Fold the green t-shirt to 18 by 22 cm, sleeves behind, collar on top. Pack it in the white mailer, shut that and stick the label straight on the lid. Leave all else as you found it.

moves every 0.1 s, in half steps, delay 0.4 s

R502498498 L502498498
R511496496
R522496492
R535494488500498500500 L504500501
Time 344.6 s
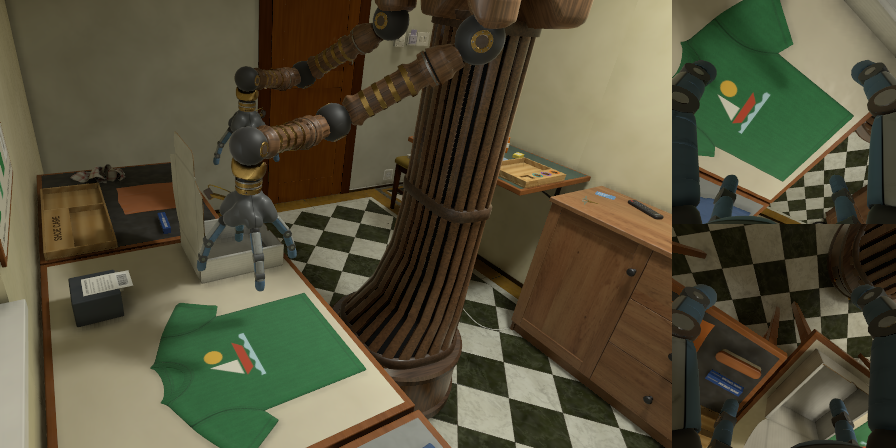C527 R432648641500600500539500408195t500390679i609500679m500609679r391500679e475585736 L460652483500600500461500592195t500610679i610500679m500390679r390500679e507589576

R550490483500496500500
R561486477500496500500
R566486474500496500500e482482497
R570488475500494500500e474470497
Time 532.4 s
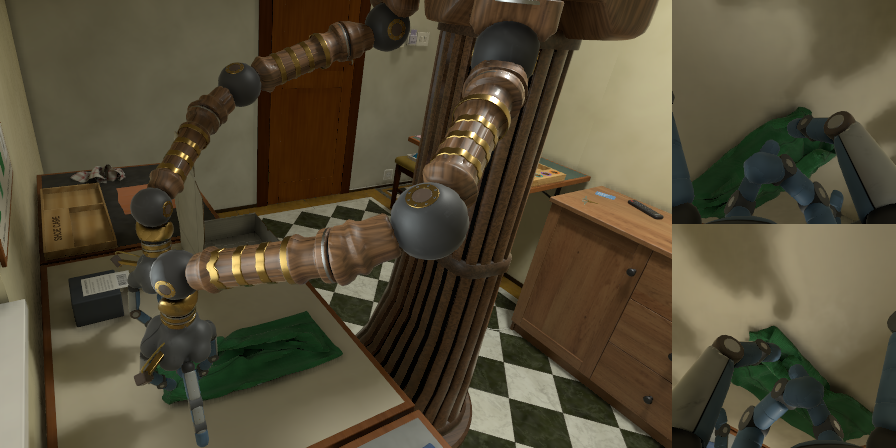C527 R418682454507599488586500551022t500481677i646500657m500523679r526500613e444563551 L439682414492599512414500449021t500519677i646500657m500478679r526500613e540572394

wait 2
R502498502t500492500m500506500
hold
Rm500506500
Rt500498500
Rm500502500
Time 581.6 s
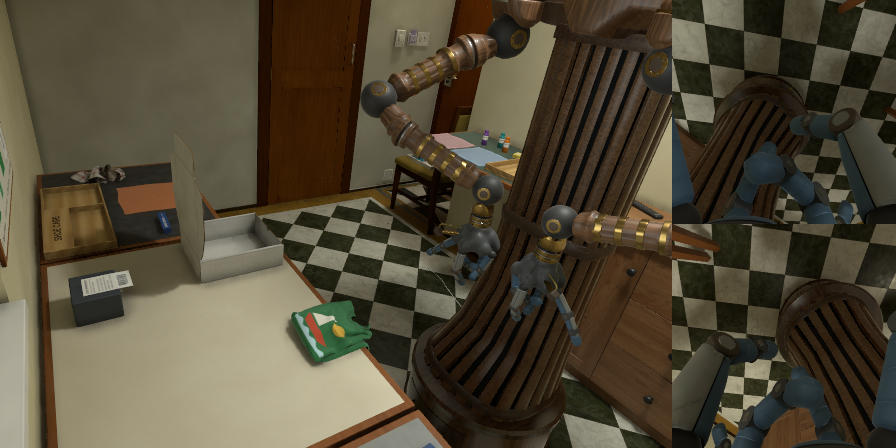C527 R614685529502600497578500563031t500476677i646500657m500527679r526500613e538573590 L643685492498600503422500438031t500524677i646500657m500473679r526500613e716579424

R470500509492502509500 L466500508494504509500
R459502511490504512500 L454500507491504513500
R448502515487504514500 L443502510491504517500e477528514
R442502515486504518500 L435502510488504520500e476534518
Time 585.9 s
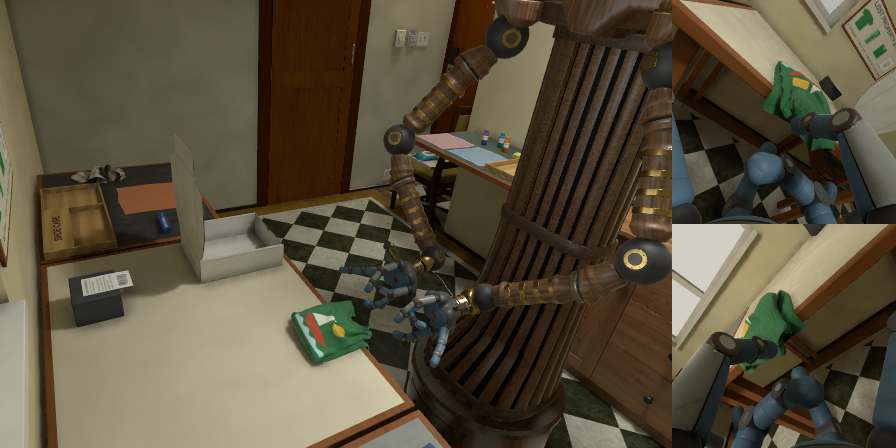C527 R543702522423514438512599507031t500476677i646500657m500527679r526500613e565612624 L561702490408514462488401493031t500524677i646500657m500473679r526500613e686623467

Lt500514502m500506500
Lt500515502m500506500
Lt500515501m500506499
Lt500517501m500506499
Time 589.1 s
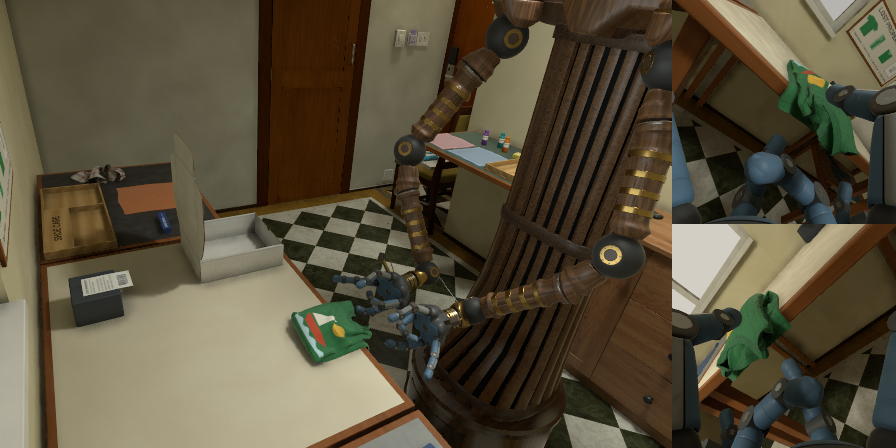C527 R535711520419508442507600504067t500423679i646500657m500509678r526500613e575619615 L556713486410508457493400495067t500577679i646500657m500490679r526500613e678628482

R469500482500504500500 L467500483500496500500
R469500480500504500500 L465500481500496500500
R469500480500504500500 L465500481500496500500
R469498480 L467498483
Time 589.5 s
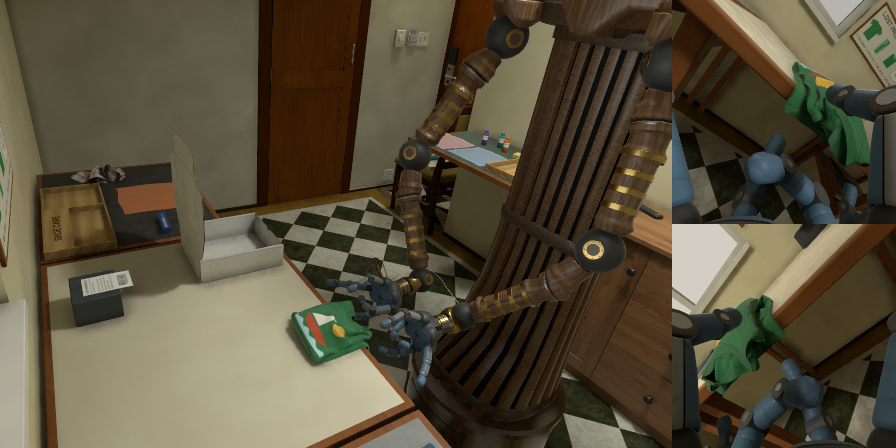C527 R528713517417506445506600503067t500423679i646500657m500509678r526500613e578620610 L550715482412507454494400497067t500577679i646500657m500490679r526500613e672629488

R473496483502502498500 L470494486500498500500
R478492488 L478494488
R485492493500500500500 L487494491
R496494497 L496492497
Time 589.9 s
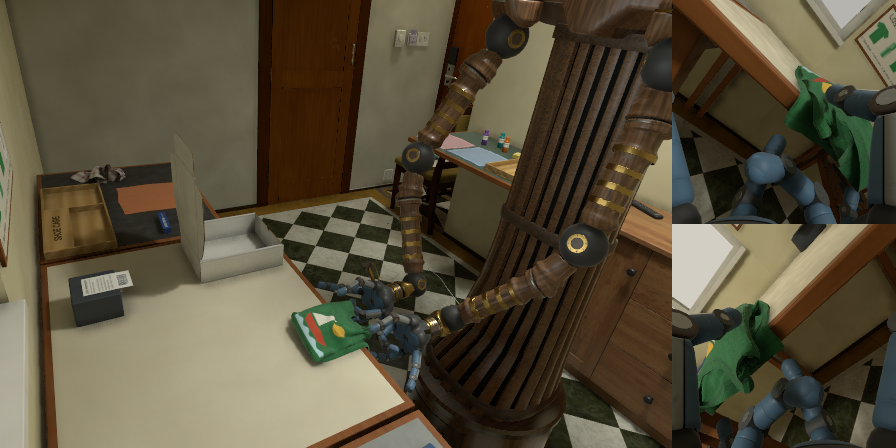C527 R521713512415506447506600503067t500423679i646500657m500509678r526500613e580620604 L542715478413507451494400496067t500577679i646500657m500490679r526500613e663628492

R504492501 L502490500
R507490505 L506486503
R507488505 L507484503
R506486503 L507482503
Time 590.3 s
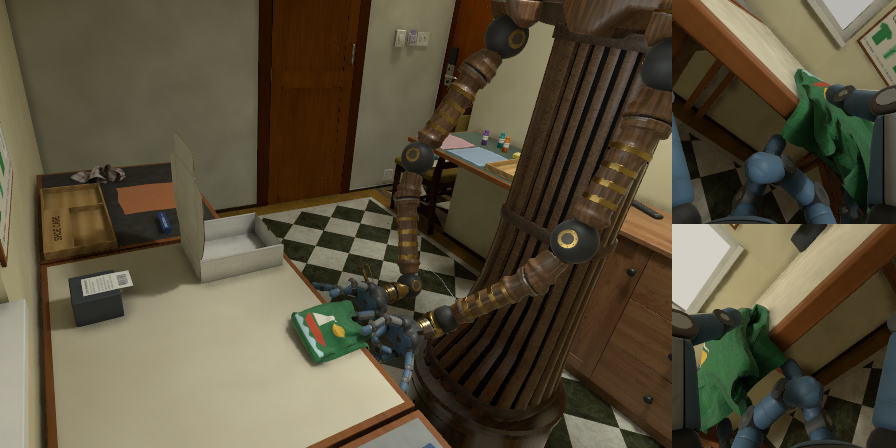C527 R517712510415507448506600503067t500423679i646500657m500509678r526500613e579619603 L538714476413507451494400496067t500577679i646500657m500490679r526500613e660627492

R504486503 L506482503
R504486503 L506482501
R506484503 L506482501
R504484503 L504482501
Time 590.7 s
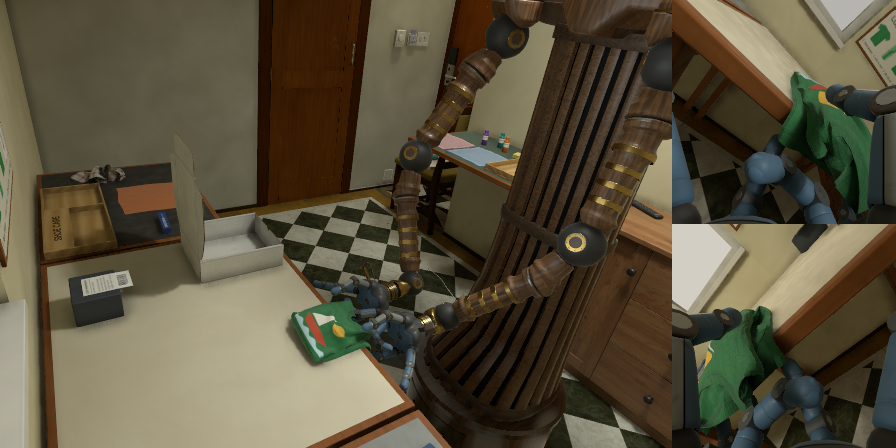C527 R519710510415507448506600503067t500423679i646500657m500509678r526500613e576619605 L539711477413507451494400496067t500577679i646500657m500490679r526500613e664627489

R502484502 L504480503
R502484500 L504480503500502500500
R502486500500498500500 L502482500
R502488500 L502486500
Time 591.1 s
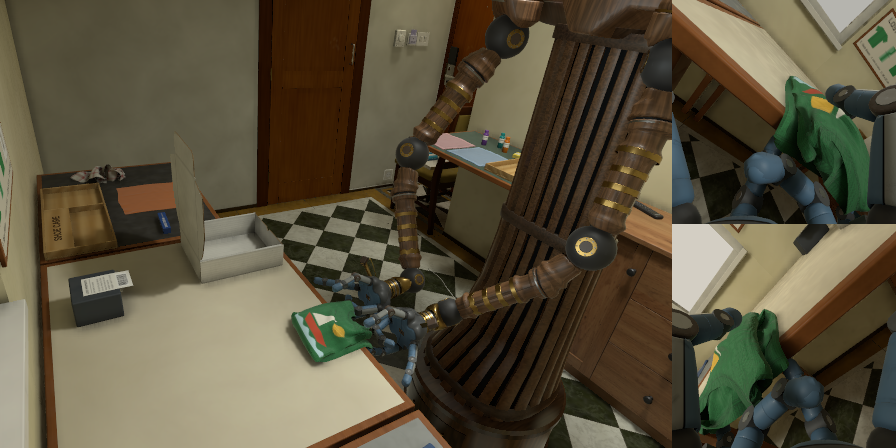C527 R519707511415507448506600504067t500423679i646500657m500509678r526500613e574618608 L540708477413507451494400496067t500577679i646500657m500490679r526500613e668627486

R502492500 L502490500500502502500
hold
R502496500
L502498502
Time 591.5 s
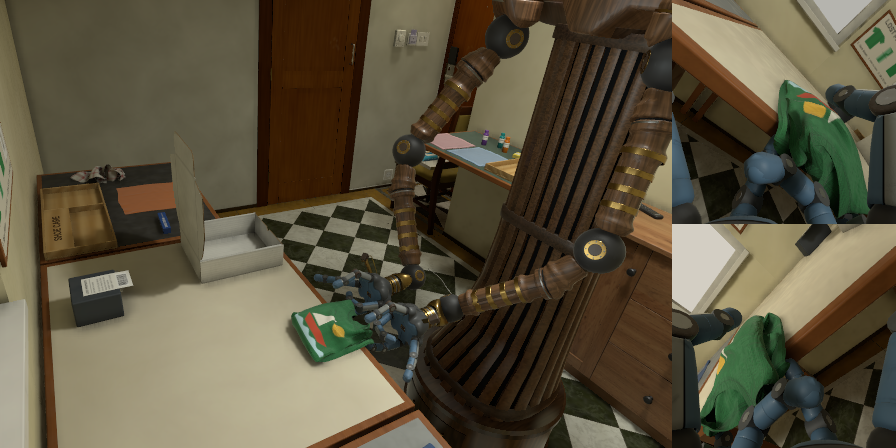C527 R519705511415508447507600504067t500423679i646500657m500509678r526500613e571616611 L540705477413507451494400496067t500577679i646500657m500490679r526500613e671627483

hold
hold
hold
hold
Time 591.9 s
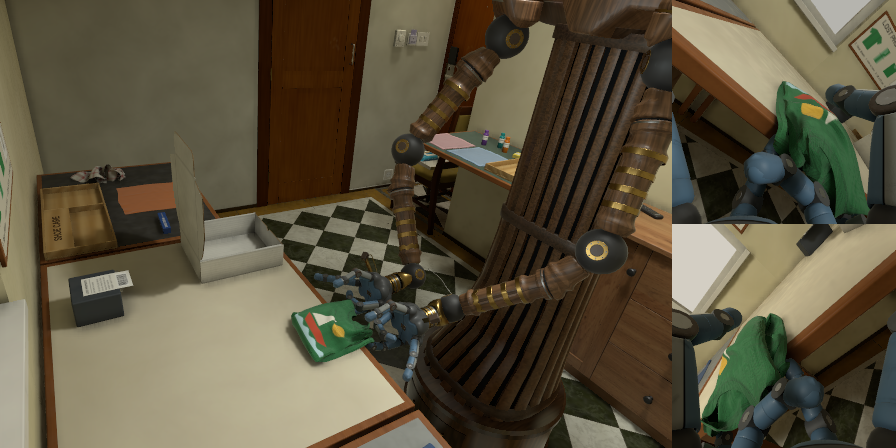C527 R520704511416507447507600504067t500423679i646500657m500509678r526500613e571616611 L540704477412507452494400496067t500577679i646500657m500490679r526500613e671627483

R502498498502496500500 L500496502499502496500
R503498496505494497500 L499496504500504492500
R503496494507494495500 L498494502502504490500
R503494493509494494500 L497494506502506488500
R503494493510494492500 L497494504502508488500
R501494494510492492500 L497494504502508488500e516496481
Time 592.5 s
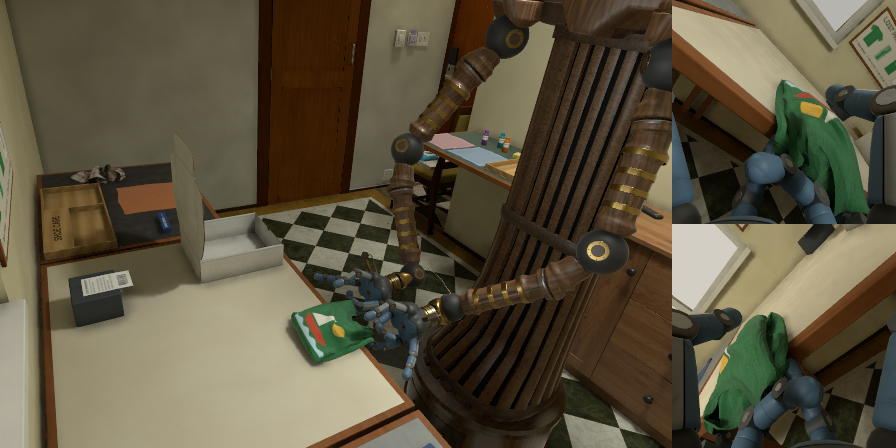C527 R520704510417509445507600505067t500423679i646500657m500509678r526500613e569615612 L540704478412509453491400497067t500577679i646500657m500490679r526500613e672627481

R503494494510492492500 L497494504502508488500
R503494494510492492500 L499494506502508488500
R503494494508492491500 L497494504503508486500
R501494494508492491500e484486519 L498494502504508489500
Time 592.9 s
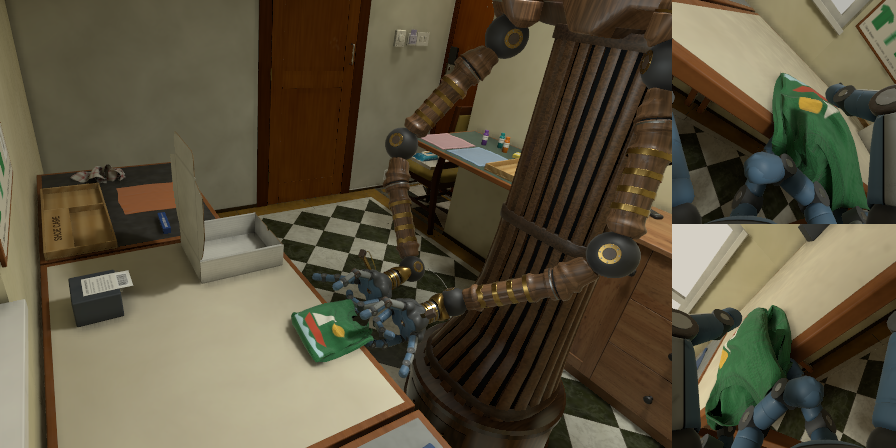C527 R520704508420518442512598513067t500423679i646500657m500509678r526500613e564611615 L538703479411518458482402496067t500577679i646500657m500490679r526500613e676625476

R503494496507494493500e493494525 L500494502504506491500
R502494498505496495500 L500494502501504492500
Re498498510
R500498500500498500500
